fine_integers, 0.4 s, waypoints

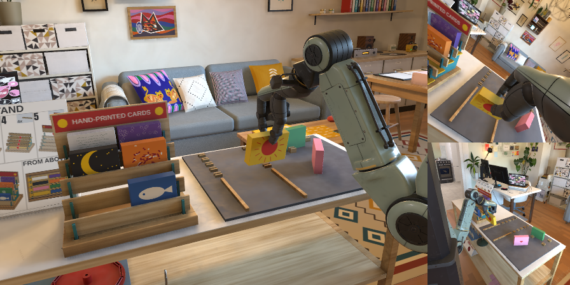R 391 -323 194, 10 -12 -99, 44 -89 15, 8, tips 19 37 149, 21 74 150, 8 54 75, -13 51 67. Base. Camera 463 467 469, 8 -93 -35, -100 -7 -4
39059,-32336,19424,29218,6894,1045,804,1933,3694,14882,2121,7394,15012,825,5421,7548,-1347,5101,6733,0,0,0

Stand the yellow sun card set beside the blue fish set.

52650,-26904,21528,29537,6657,1810,0,2164,5691,14280,2430,5432,14330,823,5422,7538,-1344,5105,6724,-17,1,-6
